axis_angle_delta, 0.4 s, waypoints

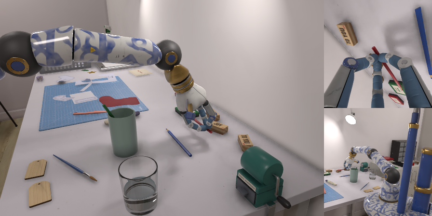R 682 -448 64, 42 -21 -88, -1 97 -24, 0, tips 0 -7 146, 8 4 146, -7 2 146. Camera 99 -801 406, 68 62 -39, 66 -75 -4

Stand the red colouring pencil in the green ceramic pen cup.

position: -2.2 1.7 6.6; rotation: -0.85 0.52 0.01 14.7; thumb: 0.0 0.9 -0.4; index: -1.2 -0.6 -0.7; middle: 1.3 -0.6 -0.8
